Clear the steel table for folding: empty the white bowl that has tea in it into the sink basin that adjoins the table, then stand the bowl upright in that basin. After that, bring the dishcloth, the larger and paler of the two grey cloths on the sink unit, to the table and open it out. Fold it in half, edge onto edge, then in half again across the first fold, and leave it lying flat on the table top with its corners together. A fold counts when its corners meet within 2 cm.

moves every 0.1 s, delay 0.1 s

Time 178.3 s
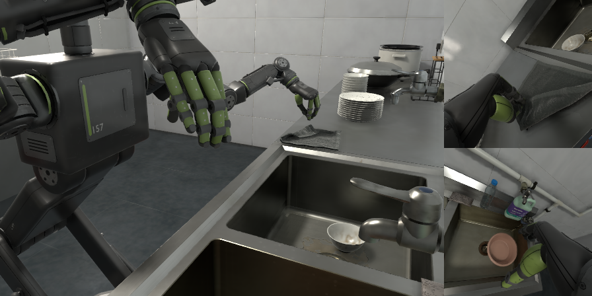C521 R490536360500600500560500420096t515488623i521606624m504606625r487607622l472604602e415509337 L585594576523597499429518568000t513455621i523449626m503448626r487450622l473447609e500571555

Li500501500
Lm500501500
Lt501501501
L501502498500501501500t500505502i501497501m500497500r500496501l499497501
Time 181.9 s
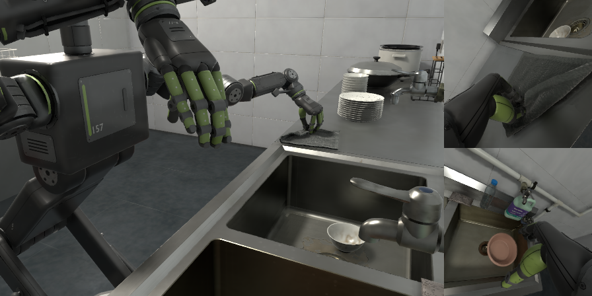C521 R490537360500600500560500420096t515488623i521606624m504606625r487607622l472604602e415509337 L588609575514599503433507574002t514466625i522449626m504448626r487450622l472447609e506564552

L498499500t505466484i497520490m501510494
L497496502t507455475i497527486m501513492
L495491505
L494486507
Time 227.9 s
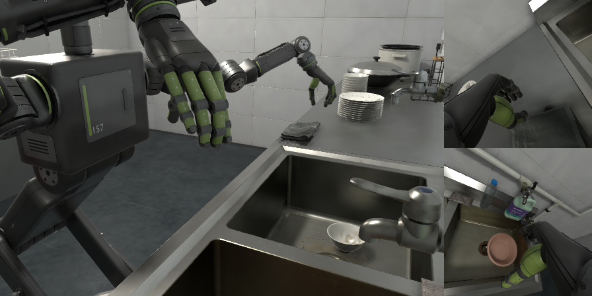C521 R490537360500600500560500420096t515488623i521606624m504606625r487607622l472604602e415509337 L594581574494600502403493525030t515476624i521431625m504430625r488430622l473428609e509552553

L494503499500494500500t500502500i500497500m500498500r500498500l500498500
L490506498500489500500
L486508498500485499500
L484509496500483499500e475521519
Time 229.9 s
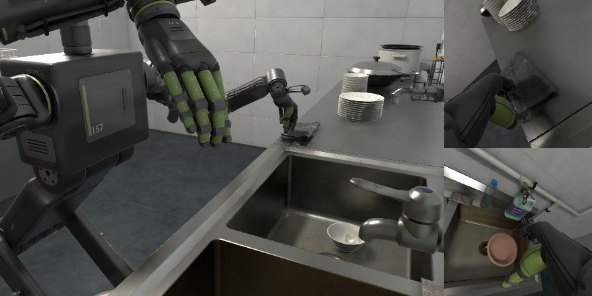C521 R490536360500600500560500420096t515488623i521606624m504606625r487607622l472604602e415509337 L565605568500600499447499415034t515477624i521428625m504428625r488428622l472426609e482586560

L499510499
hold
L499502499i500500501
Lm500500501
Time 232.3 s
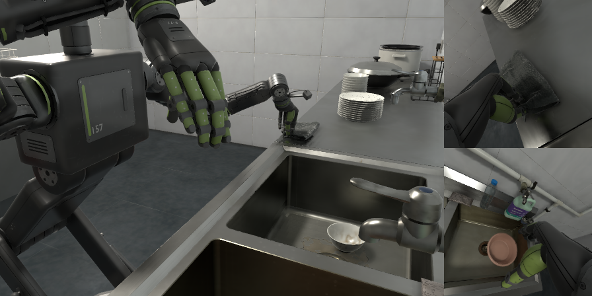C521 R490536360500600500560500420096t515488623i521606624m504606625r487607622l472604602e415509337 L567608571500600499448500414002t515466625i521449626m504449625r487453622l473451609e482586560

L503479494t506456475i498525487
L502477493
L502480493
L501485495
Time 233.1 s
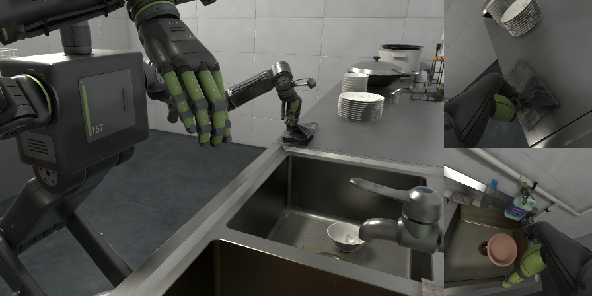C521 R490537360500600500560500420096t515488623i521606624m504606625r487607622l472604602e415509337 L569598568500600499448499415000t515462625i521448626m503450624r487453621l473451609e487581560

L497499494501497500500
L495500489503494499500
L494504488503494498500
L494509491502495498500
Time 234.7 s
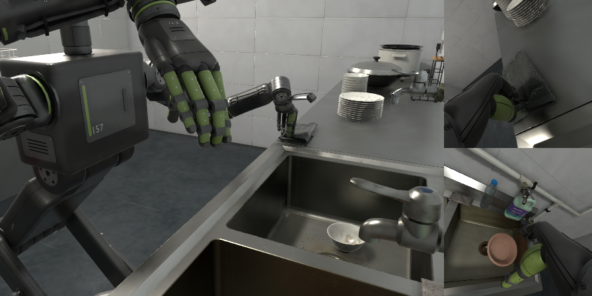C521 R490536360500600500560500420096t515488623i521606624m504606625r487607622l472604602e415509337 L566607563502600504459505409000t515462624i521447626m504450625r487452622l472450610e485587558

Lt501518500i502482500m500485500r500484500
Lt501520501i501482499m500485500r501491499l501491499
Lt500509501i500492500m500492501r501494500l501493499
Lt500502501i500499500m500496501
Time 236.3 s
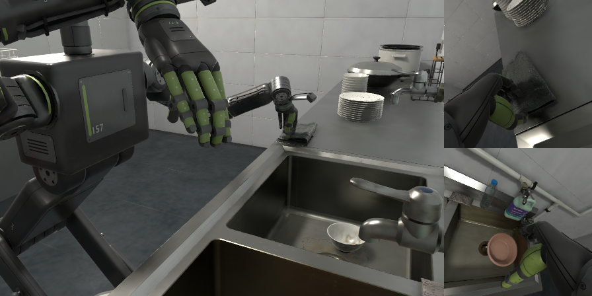C521 R490536360500600500560500420096t515488623i521606624m504606625r487607622l472604602e415509337 L566607563502600504459505409034t516478624i521429625m504428625r487428622l472426609e485587558

L499490498t500495500i500503500m500502500r500506500l500506500
L499482497500501499500t501483496i500509498m500505498
L501476498500505500500t502472491i499515496m500508497
L504475500500510501500t502476492i499513497m500508498r500503500l500503500
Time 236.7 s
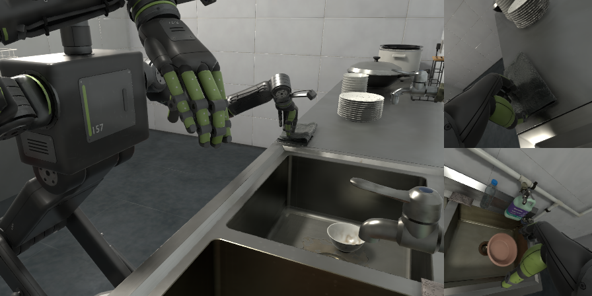C521 R490536360500600500560500420096t515488623i521606624m504606625r487607622l472604602e415509337 L566604563502600504458505409027t516473624i521432625m504430625r487432622l472430609e486586558

L510478503500517501500t499512504i500494502m500498502r500496500l500496500
L515484506499523501500l500496500
L517486508499526502500t498521506
L512490506499519501500m500498500
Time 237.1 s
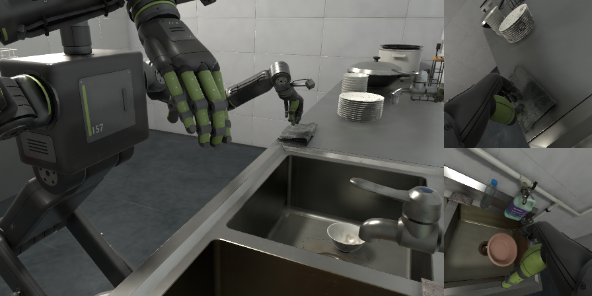C521 R490537360500600500560500420096t515488623i521606624m504606625r487607622l472604602e415509337 L570595564501600503438503422018t516467623i521434625m504433625r487431622l472429610e487581561

L504494502500508500500
hold
L499498499500500499500
hold
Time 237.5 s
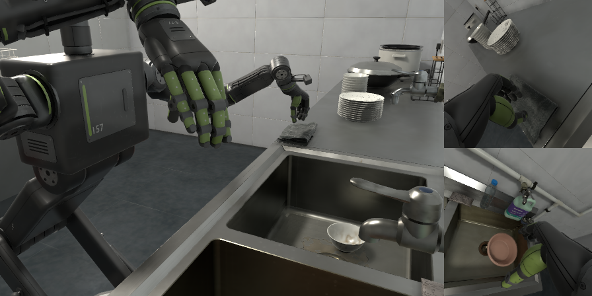C521 R490536360500600500560500420096t515488623i521606624m504606625r487607622l472604602e415509337 L573593565500600503425502434030t515476624i521431626m504431625r487430622l472428609e487578562

hold
L503496501500505500500
L507493503500512501500
L512489506500518501500
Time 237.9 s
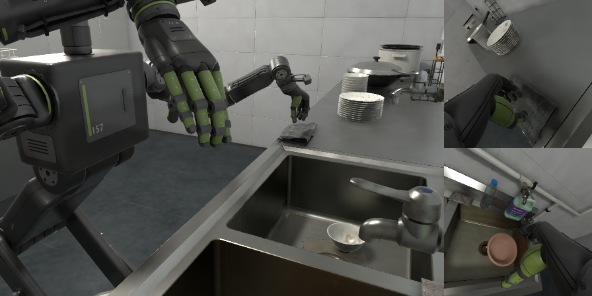C521 R490537360500600500560500420096t515488623i521606624m504606625r487607622l472604602e415509337 L574593566501600502423502436030t515476624i521431626m504431625r487430622l472428609e487578562

L515488507499523501500
L517487507499525502500
L517487506499525502500
L517487506499525502500
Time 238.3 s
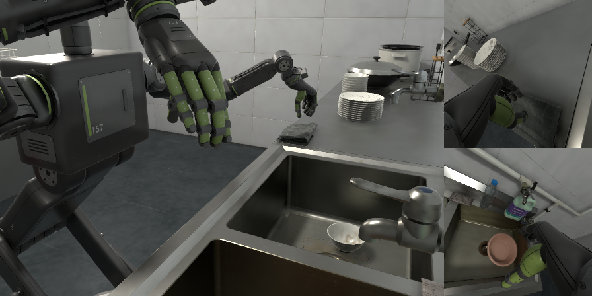C521 R490536360500600500560500420096t515488623i521606624m504606625r487607622l472604602e415509337 L581588568498600501407499463030t515476624i521431626m504431625r487430622l472428609e490572564

L517488506499525501500
L515488506499523500500
L513489505500520500500e518480492
L511490505500517501500e520481488
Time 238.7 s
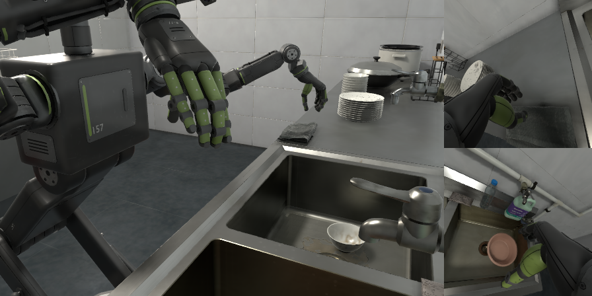C521 R490536360500600500560500420096t515488623i521606624m504606625r487607622l472604602e415509337 L587584571496600501400496494030t515476624i521431626m504431625r487430622l472428609e496562563

L509490505500514501500
L507492502500511500500
L504494500500506499500
hold
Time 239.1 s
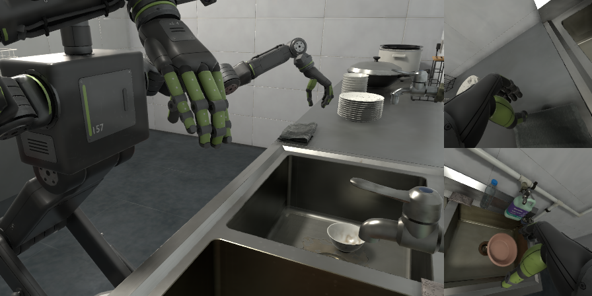C521 R490537360500600500560500420096t515488623i521606624m504606625r487607622l472604602e415509337 L592581573495600501402495520030t515476624i521431626m504431625r487430622l472428609e505555557

hold
L494505502500494499500t500502500i500498500m500498500r500499500l500498500
L490512503500487499500i500497500m500497500r500498500l500497500
L487516503501484499500t500502500e475518518
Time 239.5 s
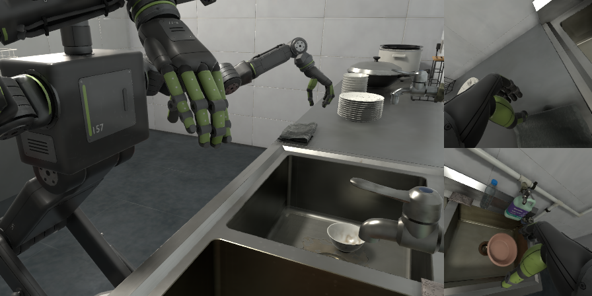C521 R490537360500600500560500420096t515488623i521606624m504606625r487607622l472604602e415509337 L592582573495600501402495518030t515476624i521431626m504431625r487430622l472428609e504556558

L487515501500483498500e478520513
L486516502500482498500e481526506
L484520504500479498500e482532501
L482524505501476498500e481532500
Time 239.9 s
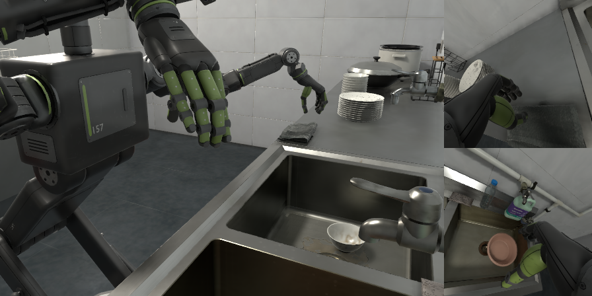C521 R490536360500600500560500420096t515488623i521606624m504606625r487607622l472604602e415509337 L587589575498600500400498493035t515478624i521428626m504428625r487428622l472426609e494565564

L481524505501475498500e481529499
L482522504500476498500
L486521503500480498500
L490519502501486499500
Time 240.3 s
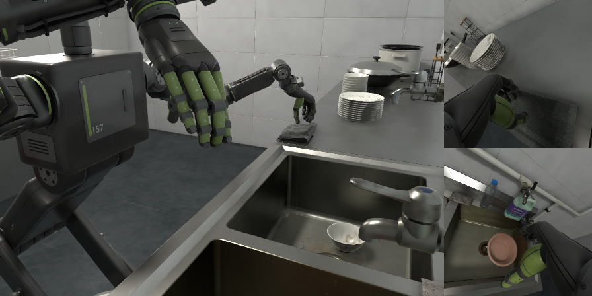C521 R490537360500600501560500420096t515488623i521606624m504606625r487607622l472604602e415509337 L580599577501600501409502458035t515478624i521428626m504428625r487428622l472426609e486578563

L494518501500492500500
L499516500500497500500
L507511499
L514505498
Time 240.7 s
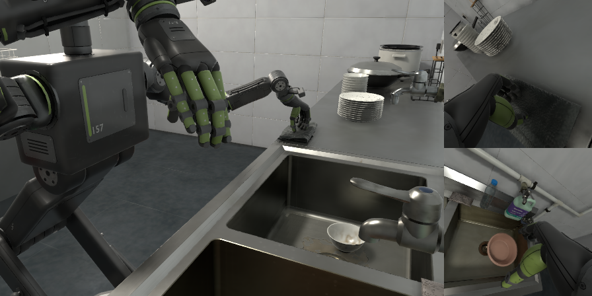C521 R490536360500600500560500420096t515488623i521606624m504606625r487607622l472604602e415509337 L578608578502600501416503446035t515478624i521428626m504428625r487428622l472426609e483583562

L519502498
L519500499
L516494499t501500500
L511488499
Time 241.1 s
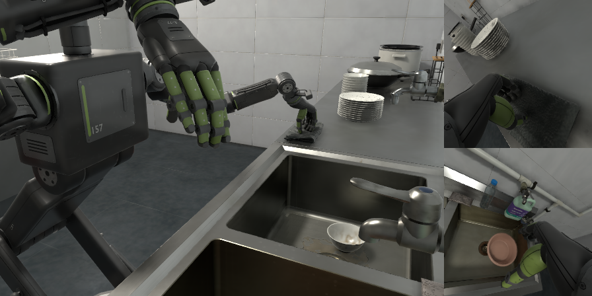C521 R490536360501600500560500420096t515488623i521606624m504606625r487607622l472604602e415509337 L585608577502600502416503446035t514478624i521428625m504428625r487428622l472426609e489580559

L505482499
L500481499
L499486499
hold
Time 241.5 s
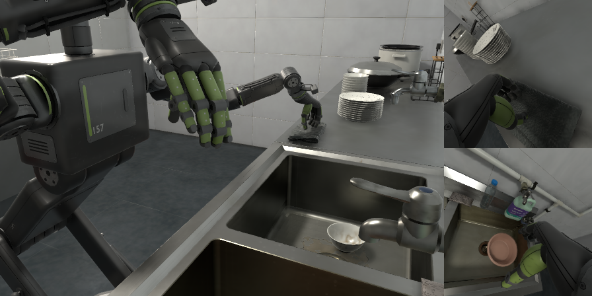C521 R490537360500600500560500420096t515488623i521606624m504606625r487607622l472604602e415509337 L588604577502600502416502446035t515478624i521428625m504428625r487428622l472426609e493577559

hold
hold
hold
L497495507500496500500
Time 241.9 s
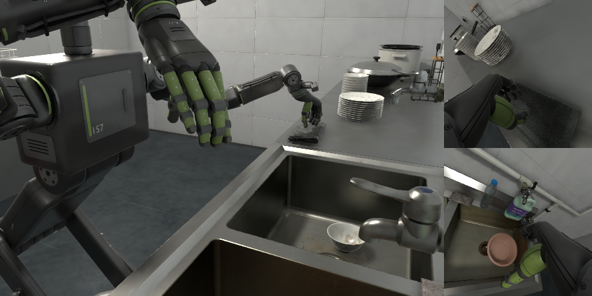C521 R490537360500600500560500420096t515488623i521606624m504606625r487607622l472604602e415509337 L588602577502600502416503446035t515478624i521428625m504428625r487428622l472426609e493576559

L495491515500491499500
L494486523501486499500
L493485527501483499500
L492483529501482499500
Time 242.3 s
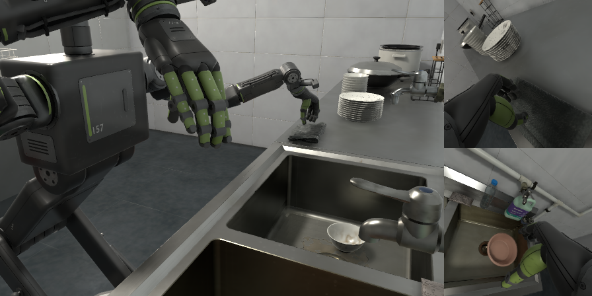C521 R490537360500600500560500420096t515488623i521606624m504606625r487607622l472604602e415509337 L587599583503600502423503436035t515478624i521428625m504428625r487428622l472426609e494574560

L492484528501483499500
L494486524501486500500
L495490517501490500500
L497494509501494500500
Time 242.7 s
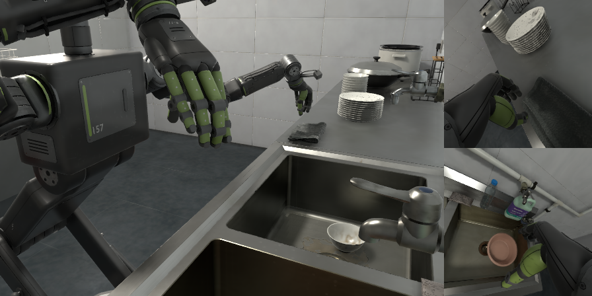C521 R490536360500600500560500420096t515488623i521606624m504606625r487607622l472604602e415509337 L584593595503600504441505419035t515478624i521428625m504428625r487428622l472426609e496569560

hold
hold
hold
L496500493500507500500l500501500
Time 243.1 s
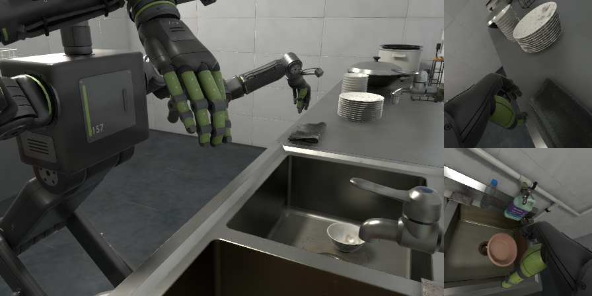C521 R490537360500600500560500420096t515488623i521606624m504606625r487607622l472604602e415509337 L584592598503600505445505416035t515478624i521428625m504428625r487428622l472426609e497568560

L494502487500514500500
L492504481500520501500m500501500
L491505477499524501500
L490506475499526501500
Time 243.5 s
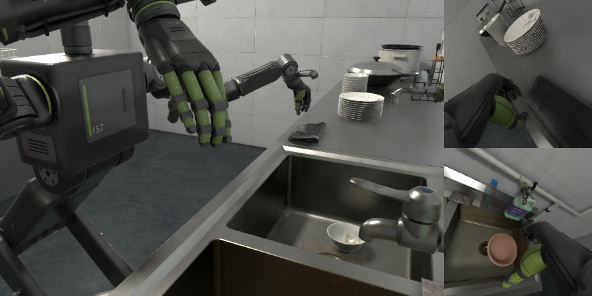C521 R490537360500600500560500420096t515488623i521606624m504606625r487607622l472604602e415509337 L582593593503600504431505428035t515478624i521428625m504428625r487428622l472426609e492572562

L489505476499527501500
L489505475499527501500
L490505475499527501500
L491506475500527502500
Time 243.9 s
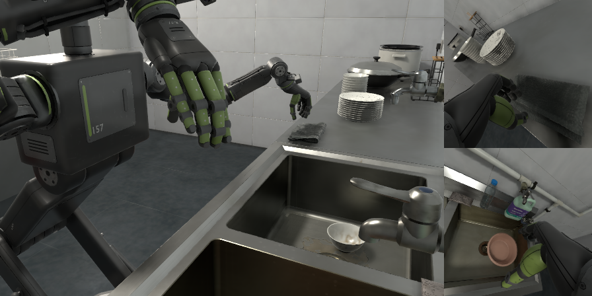C521 R490536360500600500560500420096t515488623i521606624m504606625r487607622l472604602e415509337 L578596582502600502408503460034t515478624i521428625m504429625r487428622l472426609e485578564

L491506475500527502500
L490506474499527501500
L490506475499527501500
L491507477499525501500
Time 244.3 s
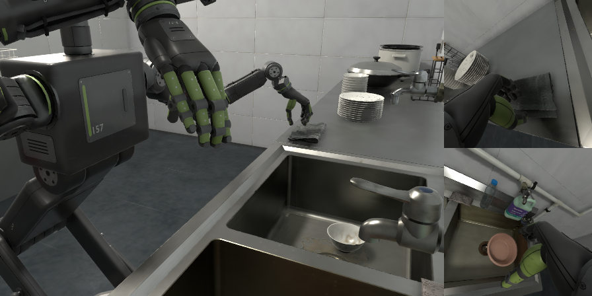C521 R490536360500600500560500420096t515488623i521606624m504606625r487607622l472604602e415509337 L574599571501600501400501500034t515478624i521428625m504429625r487428622l472426609e482582564

L492508480499521501500
L495511486500515501500
L497514492500508501500
L498515496499503500500
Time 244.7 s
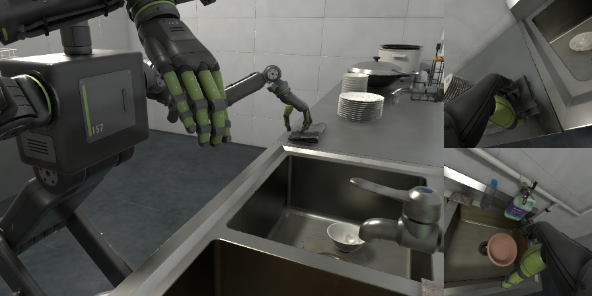C521 R490536360500600500560500420096t515488623i521606624m504606625r487607622l472604602e415509337 L571603563500600501405499531034t515478624i521428625m504429625r487428622l472426609e481583563

L499513499
L499507500500500500500
Lm500499500
hold
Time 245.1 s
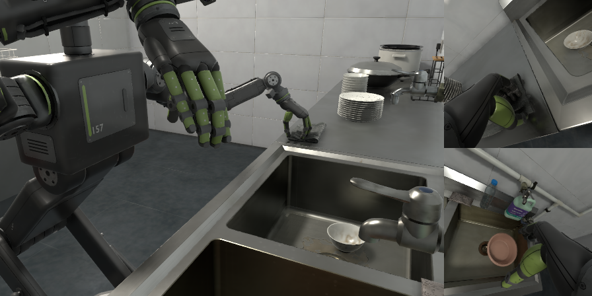C521 R490536360500600500560500420096t515488623i521606624m504606625r487607622l472604602e415509337 L571608562500600500406500534034t515478624i521429625m504429625r487428622l472426609e480585562

Li500501500m500499501
Lt500496500i500504500m500502501r500504500l500503500
L500501499t500495500i500505500m500504501r500506500l500505500
L501502499i500505500m500505500
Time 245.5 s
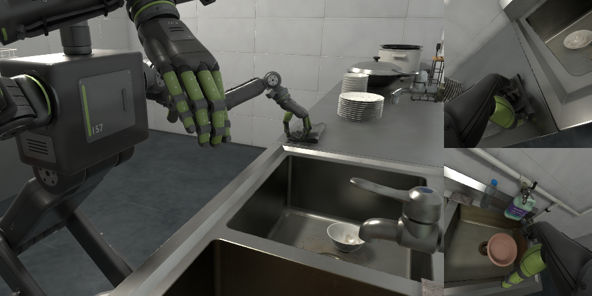C521 R490536360500600500560500420096t515488623i521606624m504606625r487607622l472604602e415509337 L571608562500600500406500534033t515478624i521429625m504429625r487428622l472427609e480585562

L502502499t500496500i500505500m500505500r500506500l501506500
L502501499t500496500i500505500m500505500r500506500l501506500
L502501499t500496500i500505500m500504500r500506500l500506500
L502502499t500496500i500505500m500504500r500506500l500506500
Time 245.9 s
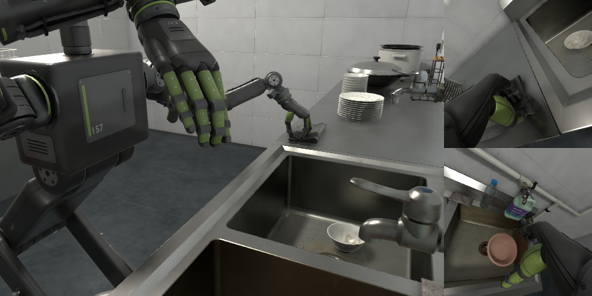C521 R490536360500600500560500420096t515488623i521606624m504606625r487607622l472604602e415509337 L572608562500600500406500534022t515472624i521435625m504436625r487436622l473434610e481585562

L502502499t500496500i500505500m500504500r500506500l500506500
L501501499t500495500i500505500m500504501r500506500l500506500
L501501499t500495500i500505500m500504501r500506499l500506500
L502502499t500495500i500505500m500504500r500506499l500506500
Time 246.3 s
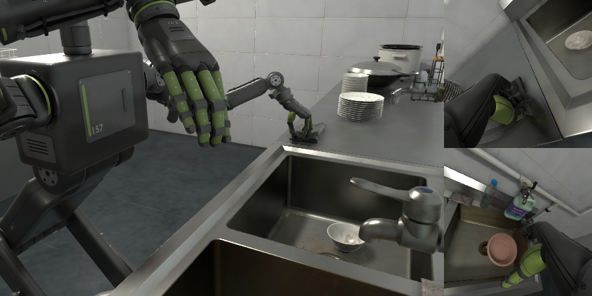C521 R490536360500600500560500420096t515488623i521606624m504606625r487607622l472604602e415509337 L574608561500600500406500534011t515468624i521441625m504441625r487443622l472441610e482584562

L502502499t500495500i500505500m500505500r500506500l500506500
L502502499t500494500i500505500m500505500r500505500l500506500
Lt500493499i500505499r500505500
Lt500497499i500506499m500505500
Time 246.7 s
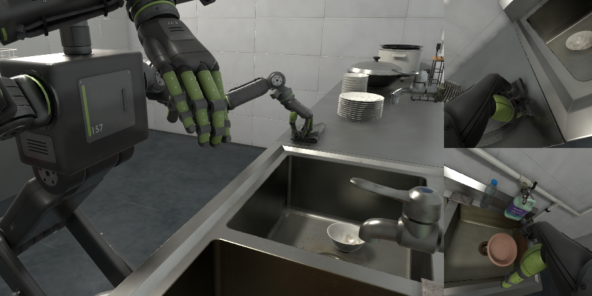C521 R490536360500600500560500420096t515488623i521606624m504606625r487607622l472604602e415509337 L575608561500600500406500534004t515466625i521447626m504447625r487450622l472449610e483584561

Li500506499m500505500
L499501499i500501500m500506500
L499496497t501480494i499507497m500503498
L499489495t503463485i499515493m501506495
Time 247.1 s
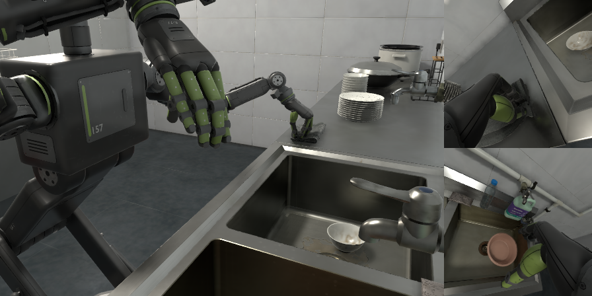C521 R490536360500600500560500420096t515488623i521606624m504606625r487607622l472604602e415509337 L575608561500600500406500534003t515468626i521450626m504451626r487453622l472451610e483584561

L500482493t506451474i498523488m501510493
L501477492t507453474i499525487m501511493
L500477492
L500481493m501512493
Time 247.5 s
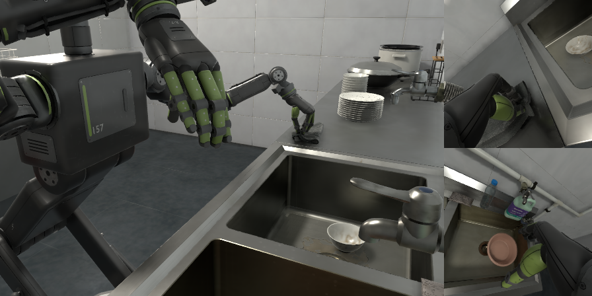C521 R490536360500600500560500420096t515488623i521606624m504606625r487607622l472604602e415509337 L576602558499600500406499533000t516463625i520447626m504449626r487453622l472451610e485581562

L500487496
Li497527487
Lt505455473
Li496528486
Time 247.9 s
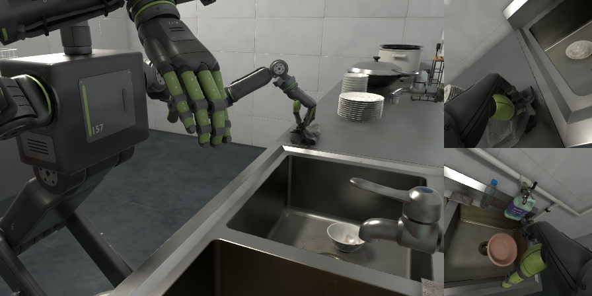C521 R490536360500600500560500420096t515488623i521606624m504606625r487607622l472604602e415509337 L576597556499600500406499533000t517461625i522446627m502453624r487453622l472451610e486579562

Li497529486m503509496
L498502498
L494508497500499499500t505455473
L491514496500498498500t505454473m503509495
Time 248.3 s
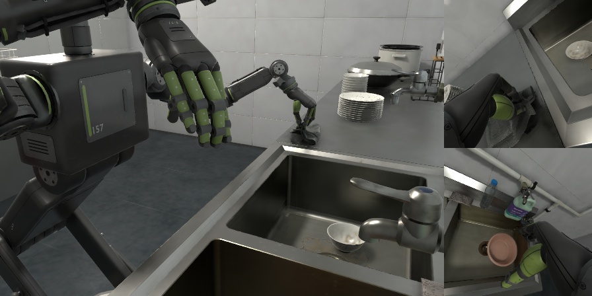C521 R490536360500600500560500420096t515488623i521606624m504606625r487607622l472604602e415509337 L576598556499600500406499533000t517462625i522447626m503454624r487453622l472451610e486579562

L490518495499498498500
L491517497499498498500
L495515501
L500510505
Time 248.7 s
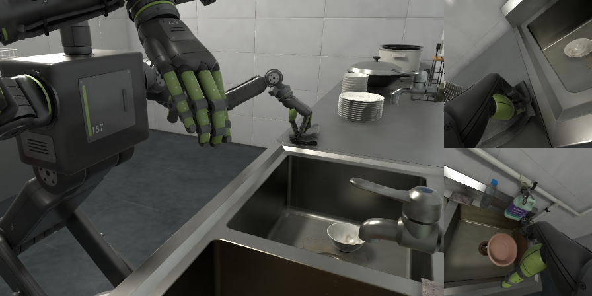C521 R490536360500600500560500420096t515488623i521606624m504606625r487607622l472604602e415509337 L572605555502600499405502531000t517461625i522447626m503454624r487453622l472451610e480587561

L505505509500502500500
L508501511500503500500
L508501512500503500500
L506501509500503500500
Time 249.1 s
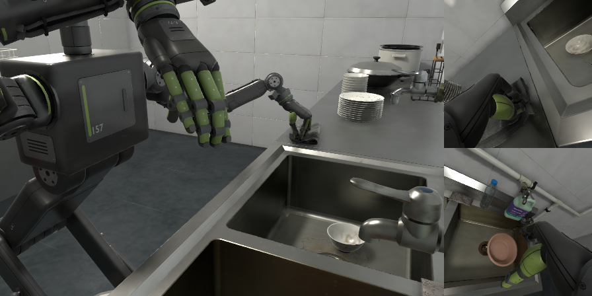C521 R490536360500600500560500420096t515488623i521606624m504606625r487607622l472604602e415509337 L574608558502600499406503533000t517461625i522447626m503454624r487453622l472451610e481586561

hold
L500500501
hold
hold
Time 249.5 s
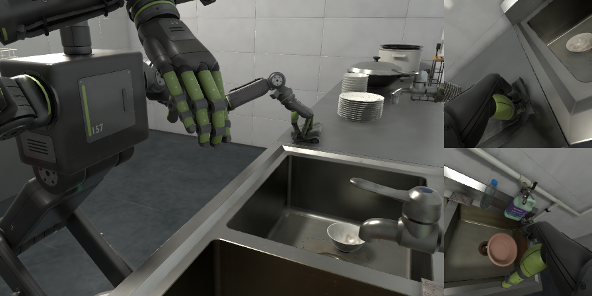C521 R490536360500600500560500420096t515488623i521606624m504606625r487607622l472604602e415509337 L576608561502600499406503535000t517461625i522447626m503454624r487453622l472451610e483584561

Lt504457476i497526487m502508495r500498500l500499500
Lt501477489i499510495m501497499r500491501l499493501
Lt499506498i499490499m500485500r499481501l499481501
Lt497519500i499483499m498481501r500479501l500480500
